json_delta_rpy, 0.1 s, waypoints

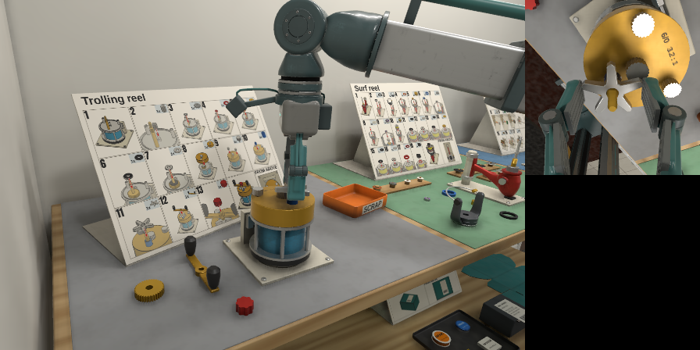R 537 -531 146, 0 0 -100, -48 -88 0, 55. Base. Camera 846 -104 336, -48 -82 -32, -87 50 3

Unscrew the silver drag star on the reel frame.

{"arm": {"position": {"x": 0.0, "y": -0.1, "z": -0.1}, "rotation": {"roll": 0.0, "pitch": 0.0, "yaw": 3.0}, "grip": 0.48}, "base": {"forward": -0.2, "left": 0.0, "turn_left": 0.0}}
